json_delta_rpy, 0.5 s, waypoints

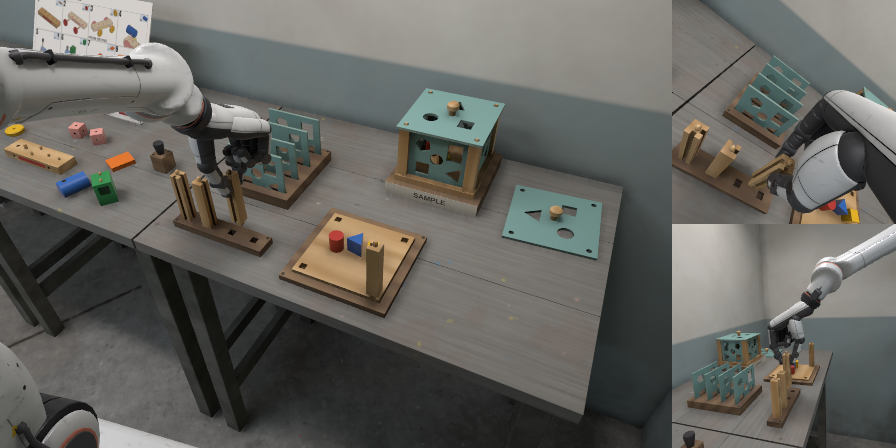R 589 21 144, 0 0 -100, 98 -19 0, 4, tips 21 47 176, 23 83 178, 9 62 97, -14 57 87, -27 51 84. Base. Camera -77 -391 711, 71 23 -67, 28 -96 -3

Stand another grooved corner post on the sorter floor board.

{"arm": {"position": {"x": 29.1, "y": -156.9, "z": 17.3}, "rotation": {"roll": 0.2, "pitch": 0.0, "yaw": 0.6}, "grip": 0.00, "thumb": {"thumb_x": 4.3, "thumb_y": 34.5, "thumb_z": -13.7}, "index": {"index_x": 6.0, "index_y": -34.2, "index_z": -15.6}, "middle": {"middle_x": -0.1, "middle_y": 0.0, "middle_z": 0.2}, "ring": {"ring_x": -0.3, "ring_y": 0.2, "ring_z": -0.1}, "little": {"little_x": 1.3, "little_y": 0.1, "little_z": 0.7}}, "base": {"forward": 0.2, "left": 0.0, "turn_left": 0.0}}
